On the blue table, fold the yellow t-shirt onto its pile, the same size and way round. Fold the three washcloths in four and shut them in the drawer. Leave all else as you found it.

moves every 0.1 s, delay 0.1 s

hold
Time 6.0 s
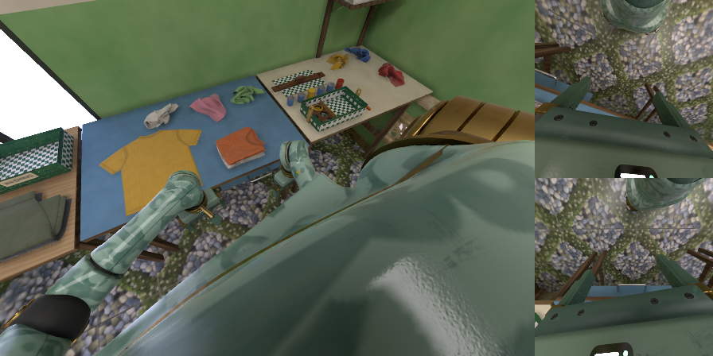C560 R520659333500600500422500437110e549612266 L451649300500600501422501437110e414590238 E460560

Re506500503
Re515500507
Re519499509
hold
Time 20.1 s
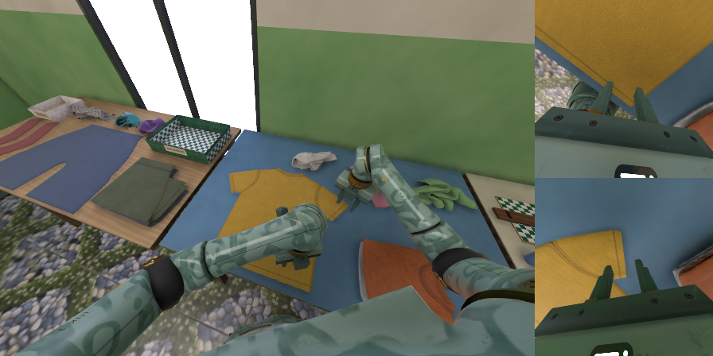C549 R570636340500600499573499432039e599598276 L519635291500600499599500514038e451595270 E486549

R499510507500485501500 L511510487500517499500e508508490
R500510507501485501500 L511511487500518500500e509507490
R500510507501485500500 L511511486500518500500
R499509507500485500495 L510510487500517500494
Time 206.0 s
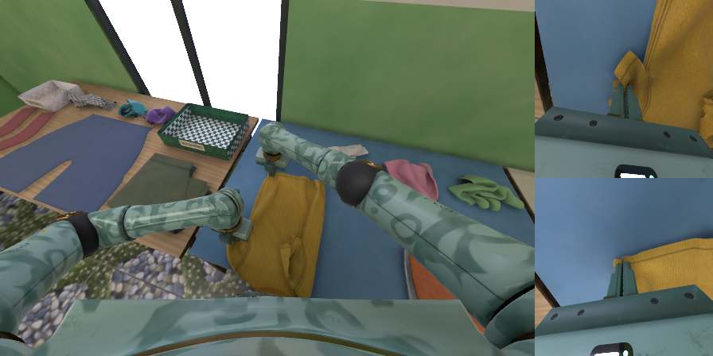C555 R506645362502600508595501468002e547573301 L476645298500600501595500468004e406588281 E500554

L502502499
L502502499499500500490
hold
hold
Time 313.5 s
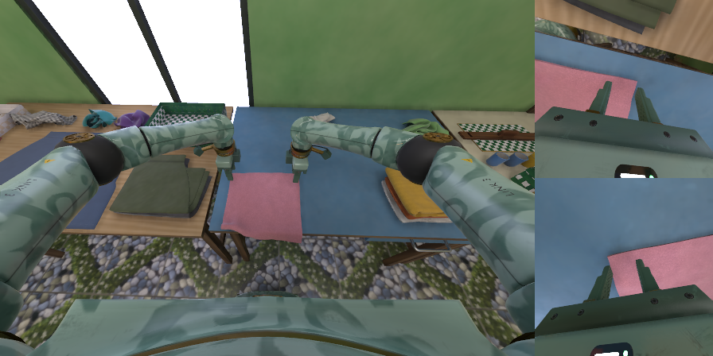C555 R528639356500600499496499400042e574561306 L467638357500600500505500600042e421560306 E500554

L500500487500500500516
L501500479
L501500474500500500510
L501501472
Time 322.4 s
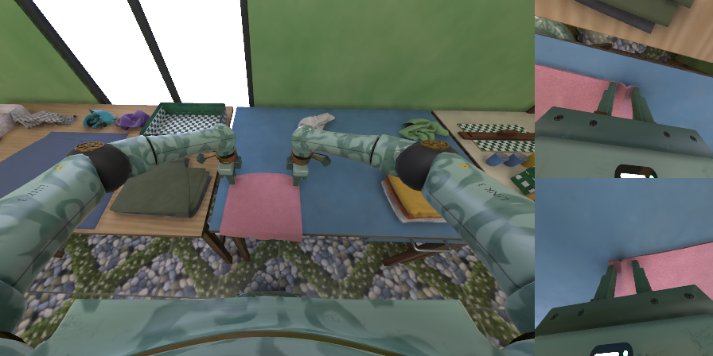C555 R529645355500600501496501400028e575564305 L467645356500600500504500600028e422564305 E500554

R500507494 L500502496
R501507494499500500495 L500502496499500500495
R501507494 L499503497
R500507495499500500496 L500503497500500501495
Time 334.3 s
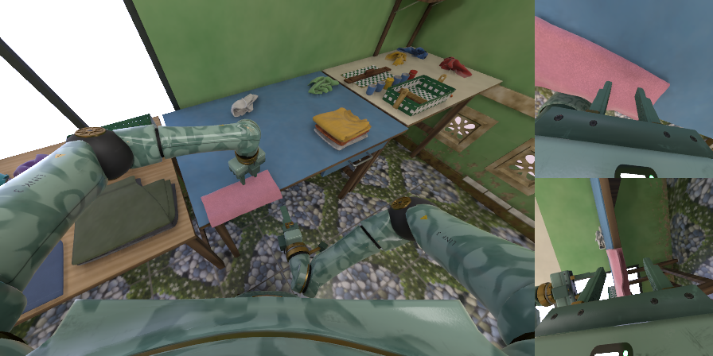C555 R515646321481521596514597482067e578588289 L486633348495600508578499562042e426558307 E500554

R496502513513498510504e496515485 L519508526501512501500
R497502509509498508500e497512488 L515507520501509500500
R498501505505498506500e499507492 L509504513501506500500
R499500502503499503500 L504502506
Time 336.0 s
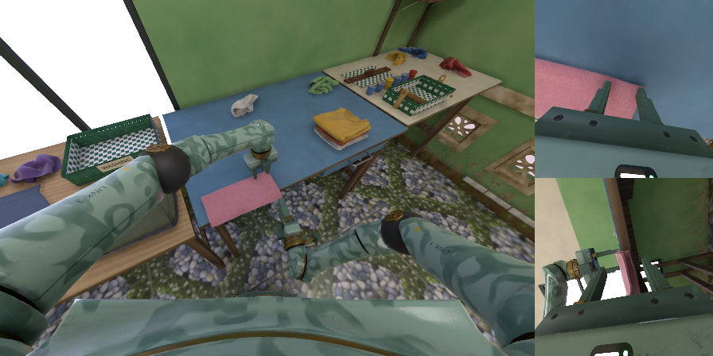C555 R512646331476500597500600500063e575594284 L495644360498600504588500548045e452566305 E500554

R500500500
L500499500
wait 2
L500500500500500500503
hold
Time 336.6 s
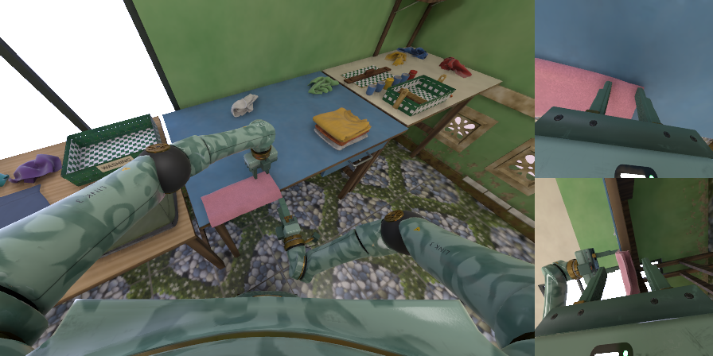C555 R512647331476500597500600500063e575594284 L495644360498600504588500548042e452566305 E500554

hold
L500499499501500500497
hold
L500501500500500500500
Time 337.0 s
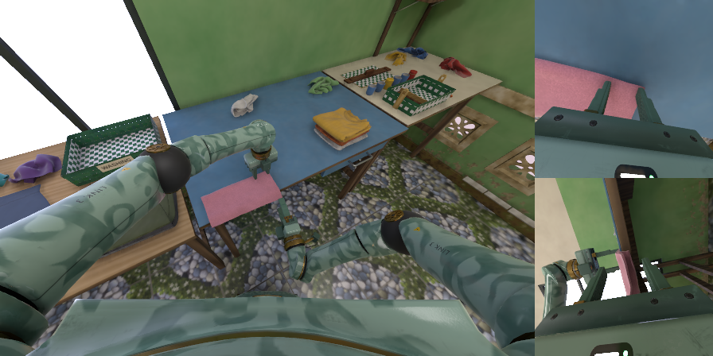C555 R512647331476500597500600500063e575594284 L495644360498600505588500548043e451566305 E500554

L499502500
L500503499
L500503500
L500503500
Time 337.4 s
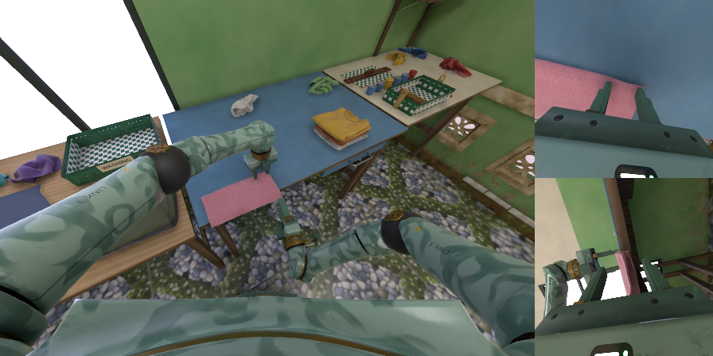C555 R512647331476500597500600500063e575594284 L495644360498600505588500548042e452566305 E500554

L500502500500500500503
L500502500
L500502500500500500495
L499503499
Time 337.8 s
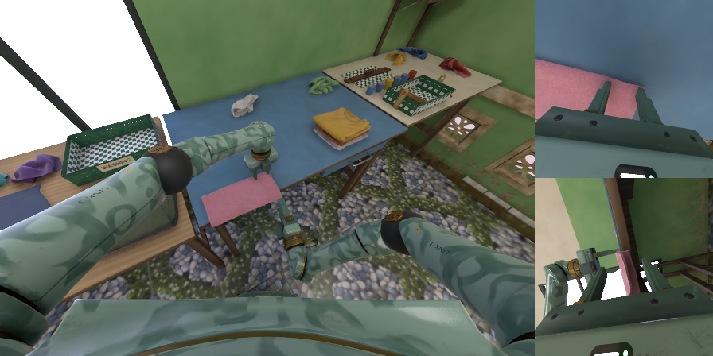C555 R512647331476500597500600500063e575594284 L495645360498600504588500548044e453566305 E500554

L498503498500500500494
L497502498
L496503498500500501496
L496503498
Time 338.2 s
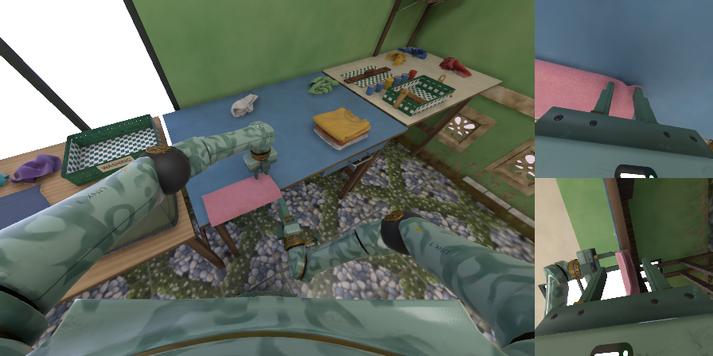C555 R512647331476500597500600500063e575594284 L495645360498600505588499548034e451566305 E500554

L496503498500500500494
L495503498
L495503498500500501496
L496503498
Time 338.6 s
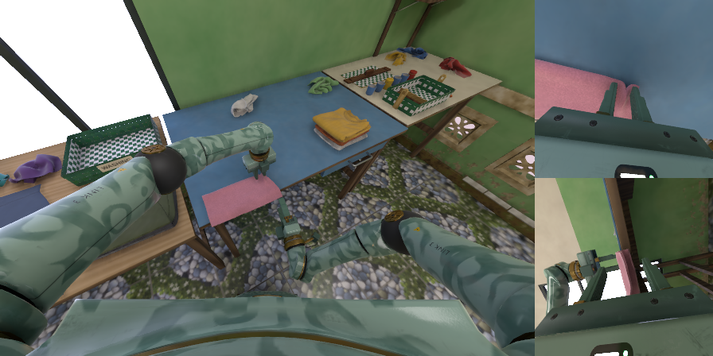C555 R512647331476500597500600500063e575594284 L494645359499600505588499548024e449567305 E500554

L496503498500500501493
L495503498
L495503498499500500495
L496503498
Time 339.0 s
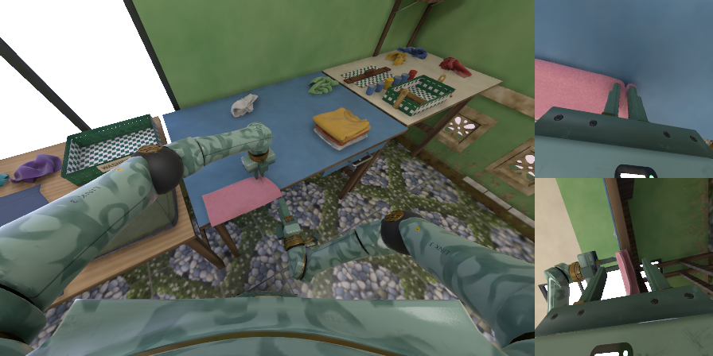C555 R512647331476500597500600500063e575594284 L493645359498600505588499548015e447567306 E500554

L496503498500500501496
L495503497
L495503498
L495503498
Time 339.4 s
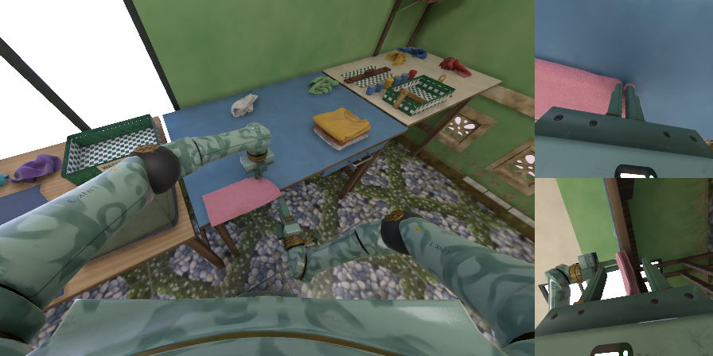C555 R512647331476500597500600500063e575594284 L492645358498600505588500548007e445567306 E500554

L495503498
hold
hold
hold
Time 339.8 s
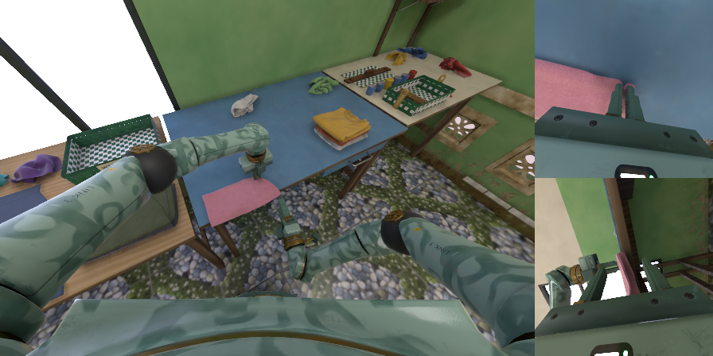C555 R512647331476500597500600500063e575594284 L491645358498600505588500548007e444567306 E500554

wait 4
R496500509500500500496
R492500517500500500492
R491499519
R492499516500500500490
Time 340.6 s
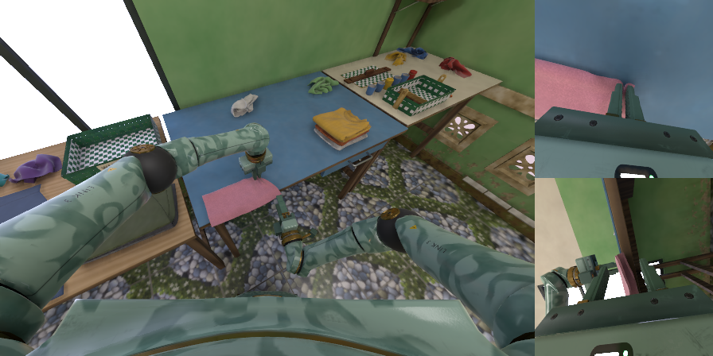C555 R510647336476499597500600501055e573593285 L491645358498600505588500548007e444567306 E500554

R495498510
R498496505499500500488
R500494502
R500494500500500500488
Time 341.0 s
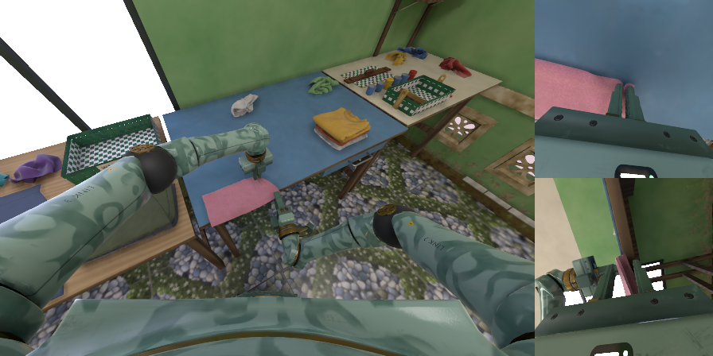C555 R509645340476500597500600500033e570592287 L491645358498600505588500548007e444567306 E500554

R500495500
R500497500500500500490
R500500500
R499503500500500500495
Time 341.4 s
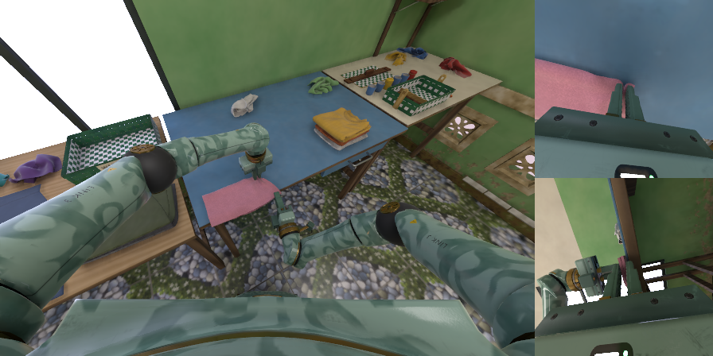C555 R509644340476500597500600500011e572591287 L491645358498600505588500548007e444567306 E500554

R499503499500500500495
R500502499
hold
hold
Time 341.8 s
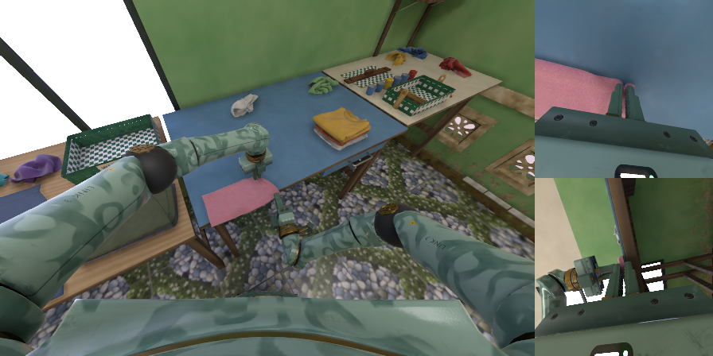C555 R509645340476500597500600500006e571592287 L491645358498600505588500548007e444567306 E500554

R500500500500500499490
hold
R500500500500500500500
hold
hold
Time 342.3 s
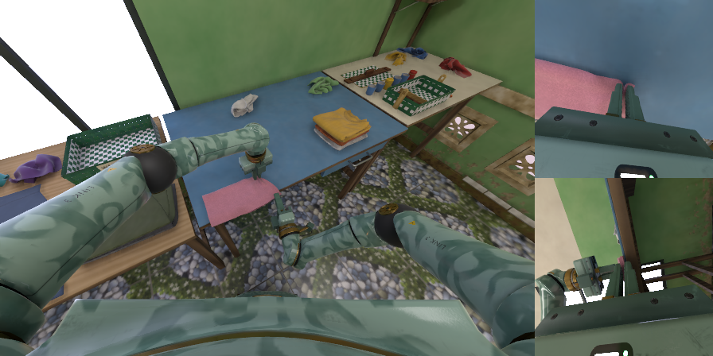C555 R509645340476500597500600500005e571592287 L491645358498600505588500548007e444567306 E500554

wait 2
R498495500502500497500 L497500498500500500500
R496491499504500493500 L495496498500500499500
R494486498506499488500 L494491498501500498500
R493483497508499485500 L494487497501500498500
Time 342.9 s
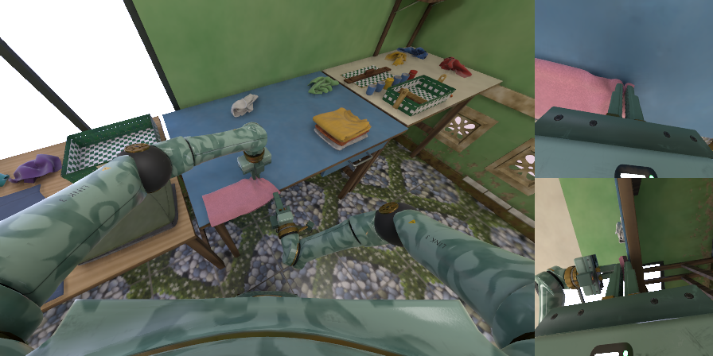C555 R508642339476498597507600504005e571591287 L490643357499600505588498548006e442566306 E500554

R493483497509500484500 L494486497501500498500
R492483496510500484500 L494487497501500497500
R491484496510500484500 L494488497501500497500
R491485495509500484500 L493489496501500498500
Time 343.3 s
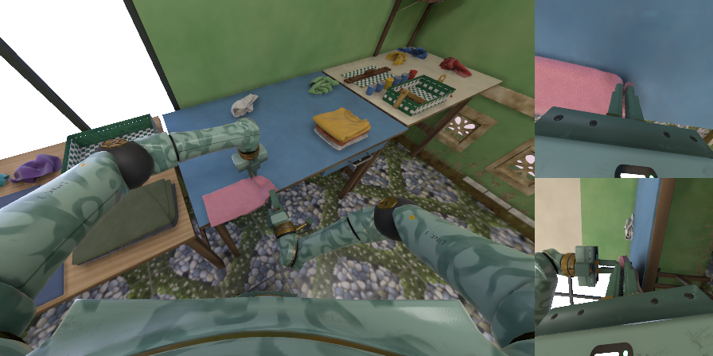C555 R504635338474492596531594517005e570589289 L487638356503600507588494547006e433564306 E500554

R490486495509500484500 L493489496501500498500
R490486495509499484500 L493490496501500498500
R490487495509499484500 L493491495501500498500
R490489495509500484500 L492491495501500497500
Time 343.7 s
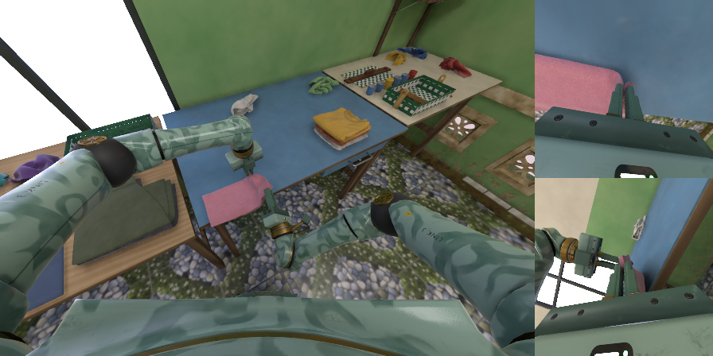C555 R500629336471486595553580528005e568588291 L484633354506599509588491547006e426562306 E500554

R489490494510500484500e497501499 L492492496501500497500
R489490494510499484500e498502499 L492493496501500498500
R490491494509499484500 L493493495501500498500
R489491494509499484500 L492493495501500498500
